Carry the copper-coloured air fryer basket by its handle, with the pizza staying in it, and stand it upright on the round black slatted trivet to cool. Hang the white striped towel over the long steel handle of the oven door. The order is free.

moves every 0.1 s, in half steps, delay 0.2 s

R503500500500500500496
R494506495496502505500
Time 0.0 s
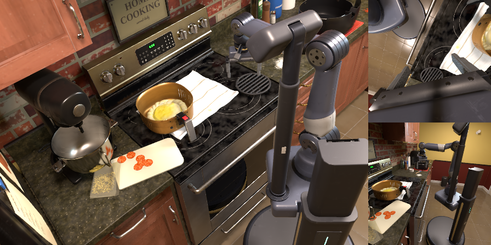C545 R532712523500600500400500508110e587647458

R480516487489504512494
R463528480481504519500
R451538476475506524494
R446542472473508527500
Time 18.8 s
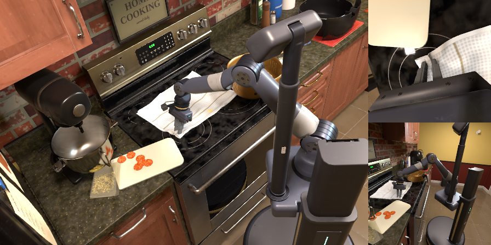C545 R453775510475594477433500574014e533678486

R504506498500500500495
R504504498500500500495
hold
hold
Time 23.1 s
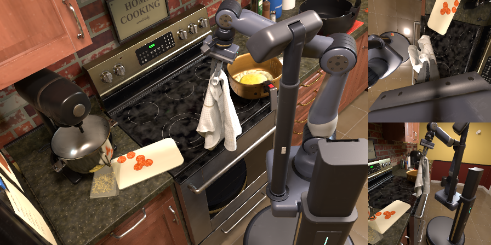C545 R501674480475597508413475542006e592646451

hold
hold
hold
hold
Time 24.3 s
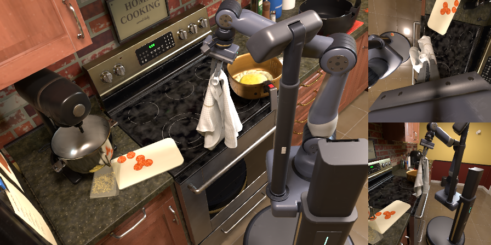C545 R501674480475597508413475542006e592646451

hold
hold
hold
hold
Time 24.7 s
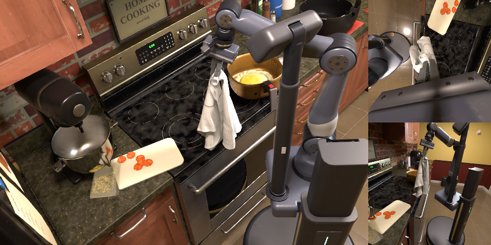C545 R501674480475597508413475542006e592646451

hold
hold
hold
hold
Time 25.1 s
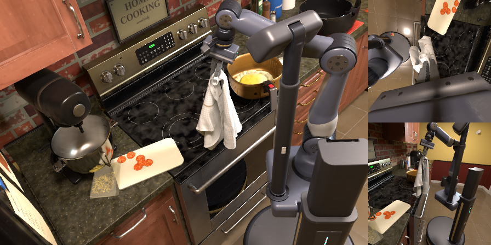C545 R501674480475597508413475542006e592646451

hold
hold
hold
hold
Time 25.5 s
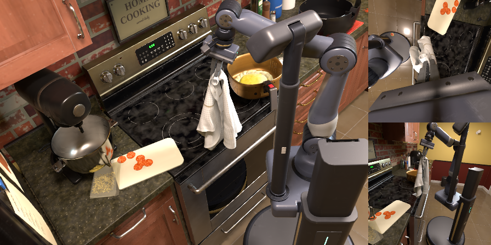C545 R501674480475597508413475542006e592646451

hold
hold
hold
hold
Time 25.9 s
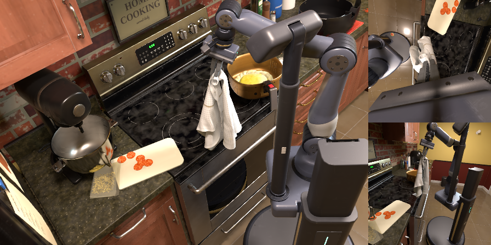C545 R501674480475597508413475542006e592646451

hold
hold
hold
hold
hold
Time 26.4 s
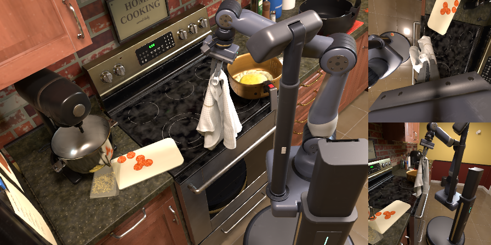C545 R501674480475597508413475542006e592646451

hold
R509476492501500508500
R516456485505500516500
R520456483506500519500
R516476485502498514500
R509516492499498502500
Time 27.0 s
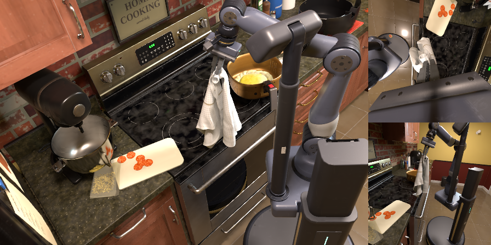C545 R502670478470595509415469542006e596646450

R499552502497500488500
R495570506496500482500
R497572508496500482500
R496570509496500485500
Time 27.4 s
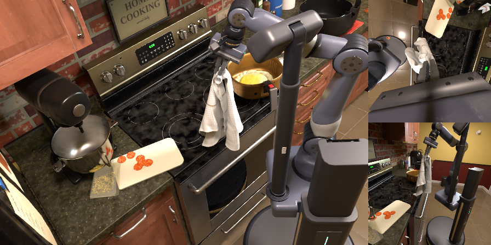C545 R504672476468594509415467541006e599646449

R492568514497500488500
R487566520497500490500
R483562523499500494500
R482564524499502494500
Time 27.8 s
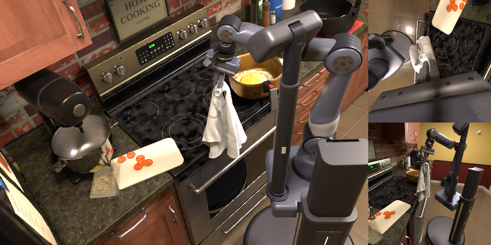C545 R502688478480598506412479542006e595646450

R485566521499502494500
R489568514499502494500
R497568508499502494500
R502568501498504496500
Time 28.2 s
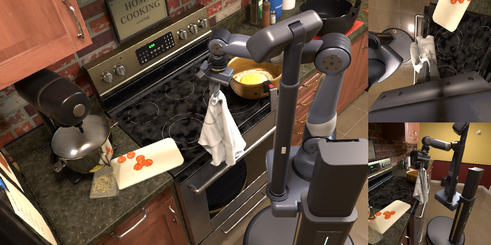C545 R498703483485599505411484543006e588646452

R505570496498506496500
R506568495499506494500
R506570495498504493500
R506570495498504493500
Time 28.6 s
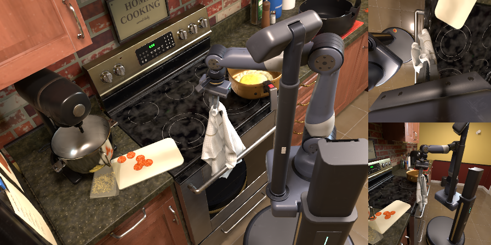C545 R498718484488599504412488546006e584647454

R508570496496506495500
R506570495496506495500
R506572495498506493500
R505568496498504493500
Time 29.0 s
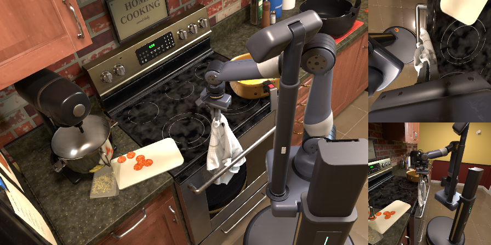C545 R499734483493600503413493550006e579647455

R505568496498504496500
R505562496498504496500
R505548496498504496500
R504526498
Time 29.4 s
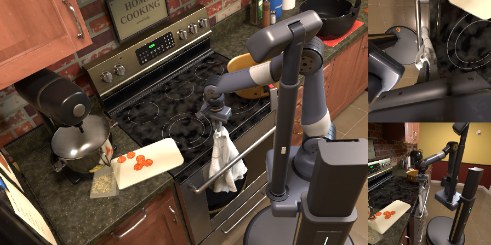C545 R499750482498600501415498553006e571649458

hold
hold
hold
hold
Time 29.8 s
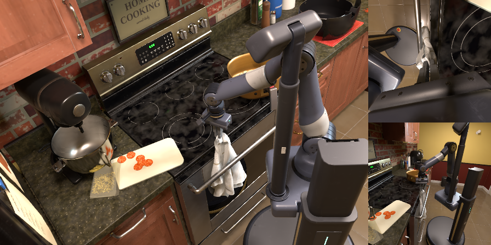C545 R500757481500600500416500554006e567650459

R503498500
hold
hold
hold
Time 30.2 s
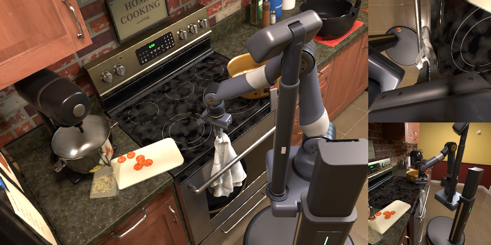C545 R500757481500600500416500554006e567650459

hold
hold
hold
hold
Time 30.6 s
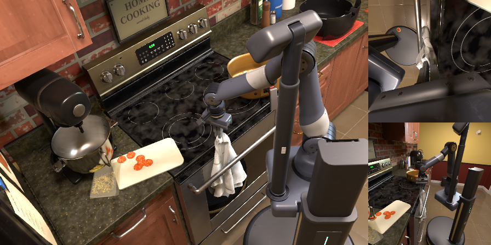C545 R500757481500600500416500554006e567650459

hold
hold
hold
hold
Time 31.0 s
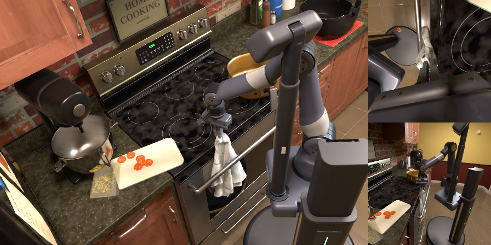C545 R500757481500600500416500554006e567650459

hold
hold
hold
hold
hold
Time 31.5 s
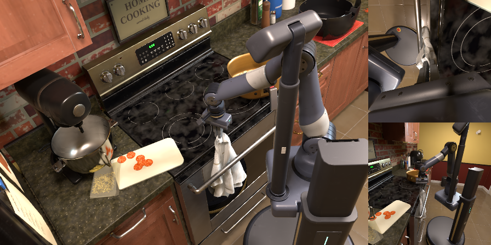C545 R500757481500600500416500554006e567650459

hold
hold
hold
hold
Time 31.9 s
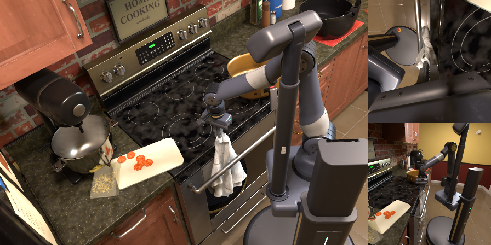C545 R500757481500600500416500554006e567650459

hold
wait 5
R517502477500506500500
R533506452500514500500
R547508430500518500500
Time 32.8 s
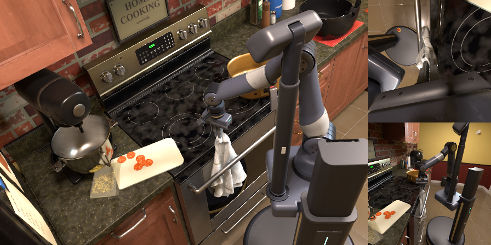C545 R500757481500600500416500554006e567650459

R555510419500522500500
R559514414498524499500
R560518412498522499500
R553532418498520499500
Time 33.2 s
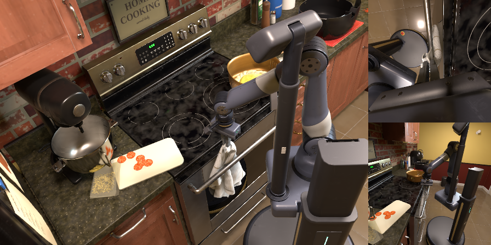C545 R509759467500600501424500565006e575648454

R547550426497518500500
R534574441497512500500
R522588457
R514596471498502499500
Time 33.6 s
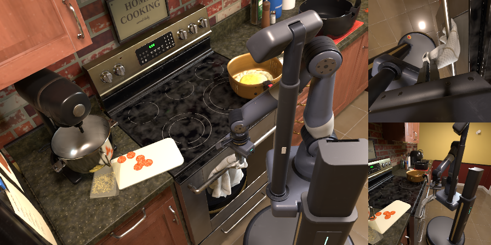C545 R520766449500600500434500576006e580647451

R509600477
R506596485
R504590491
R502586494
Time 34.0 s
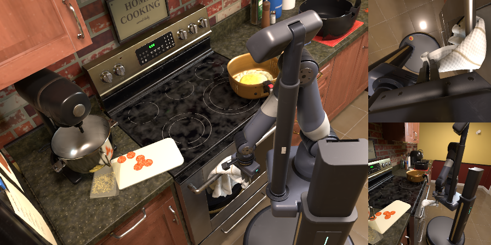C545 R523787442501600500436501577006e560652447

R502584497
R501582498
R501586498
R503586500
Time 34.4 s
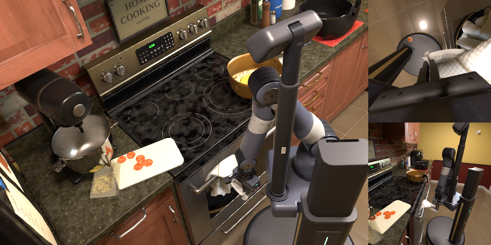C545 R524807440501600500436501577006e538664443

R502582501
R502570501
R499552502
R498508506
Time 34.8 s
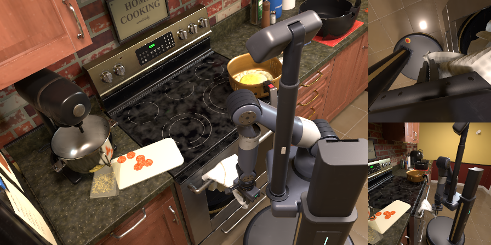C545 R524826440501600500436501577006e521682440

R493468510
R492446511
R492442514
R492446514
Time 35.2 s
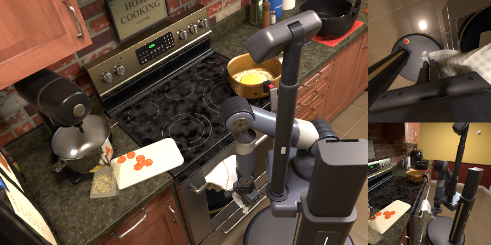C545 R523829441501600500436500577006e518685441

R494456511
R498476506
R500492503
hold
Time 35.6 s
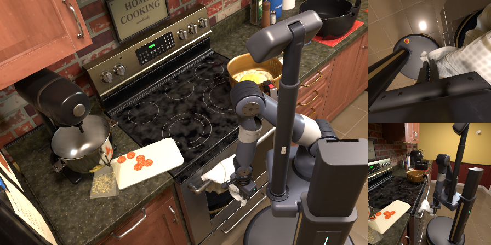C545 R521818444501600500436501577006e527674445

hold
hold
hold
hold
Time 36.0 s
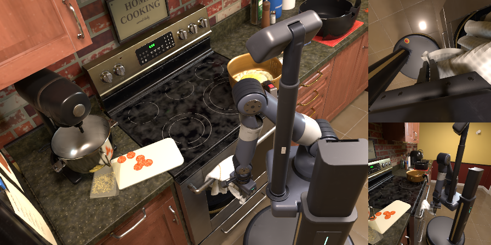C545 R521817444501600500436501577006e528673445

hold
hold
hold
hold
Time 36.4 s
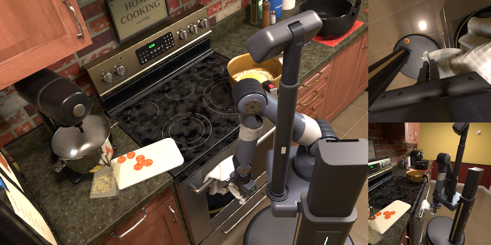C545 R521817444501600500436501577006e528673445

hold
hold
hold
hold
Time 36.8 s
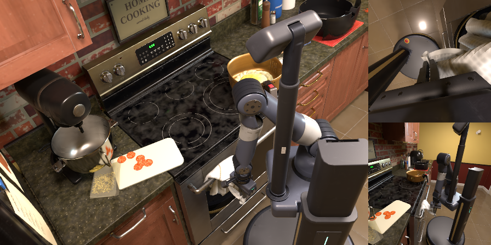C545 R521817444501600500436501577006e528673445

hold
hold
hold
hold
hold
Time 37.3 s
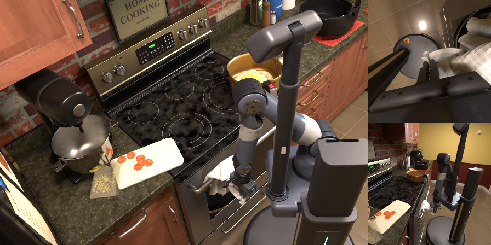C545 R521817444501600500436501577006e528673445

R504518498
R508540493
R507556490
R508564489
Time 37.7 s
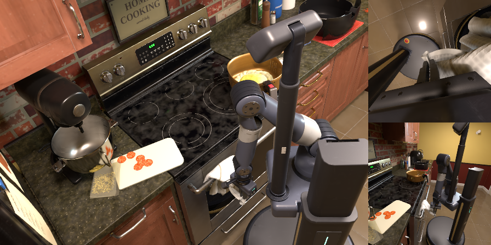C545 R521820444501600500436501577006e526675445

R510566490
R510564490
R509554492
R505534494
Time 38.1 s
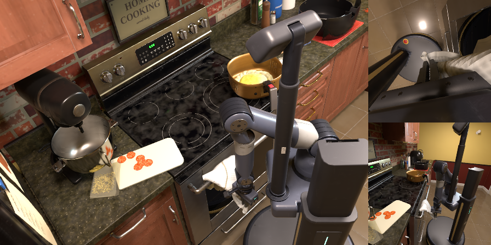C545 R523834441501600500436500577006e516688441

R502498501
R497466508
R494448511
R494448511
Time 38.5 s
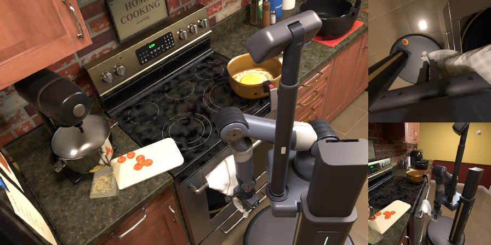C545 R524838441501600500436500577006e512696439

R496448509
R496448509
R494452508
R494458508
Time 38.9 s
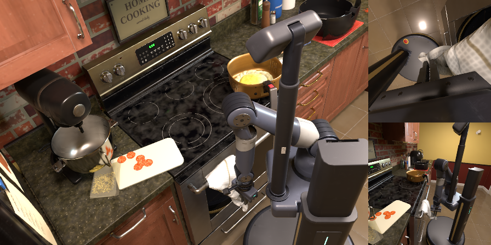C545 R522826443501600500436500577006e519684443

R498474506
hold
hold
hold
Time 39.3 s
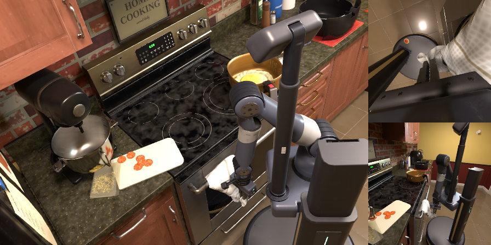C545 R521819444501600500436501577006e526676445

hold
R502498501500500500520
hold
hold
hold
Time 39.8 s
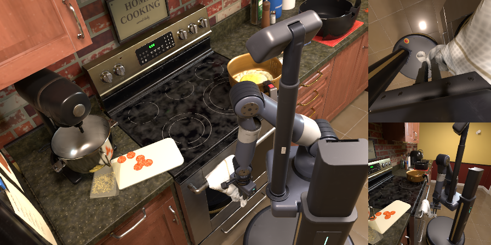C545 R521819444501600500436501577015e526675445

R504496498
R510476490
R515450483500500503506
R516424482
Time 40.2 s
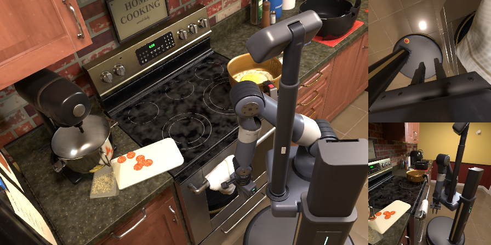C545 R521818444501600500436501577026e526675445

R515406486500500500505
R510398493
R506400499
R502416501
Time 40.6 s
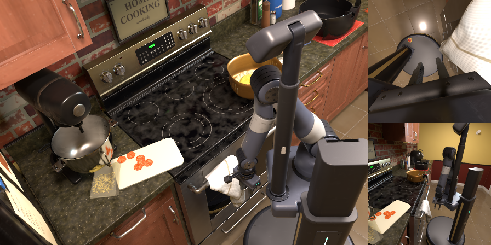C545 R524801440500600500436500577034e542661443

R502440501
R502468501
hold
hold
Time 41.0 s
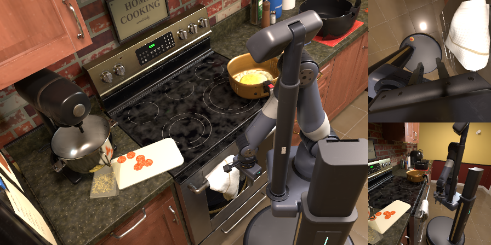C545 R524784440500600500436500577034e563651446

hold
hold
hold
hold
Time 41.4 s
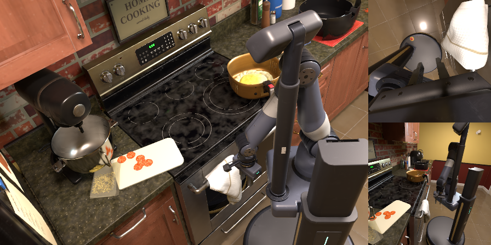C545 R524784440500600500436500577034e564651447

hold
hold
hold
hold
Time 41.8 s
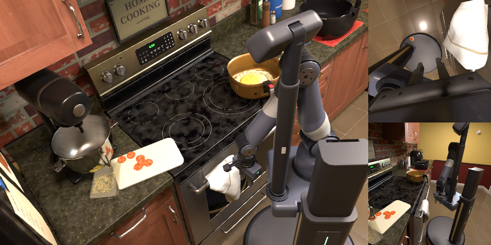C545 R524784440500600500436500577034e564651447

hold
hold
hold
hold
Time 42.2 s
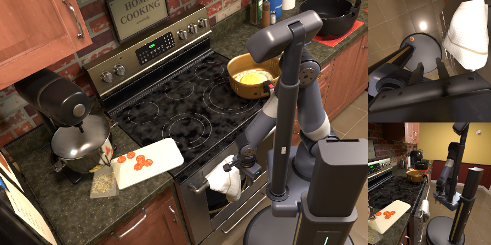C545 R524784440500600500436500577034e564651447

hold
hold
hold
hold
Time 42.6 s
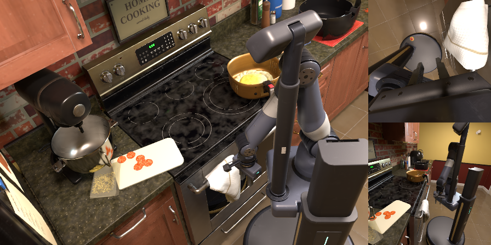C545 R524784440500600500436500577034e564651447

hold
hold
hold
hold
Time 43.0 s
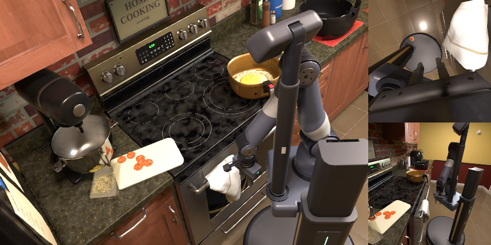C545 R524784440500600500436500577034e564651447

hold
hold
hold
hold
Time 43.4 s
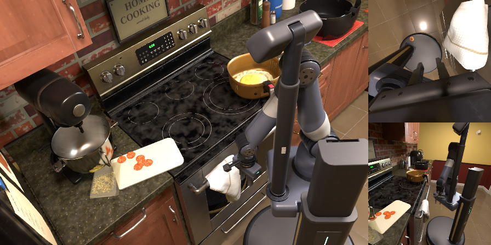C545 R524784440500600500436500577034e564651447

done
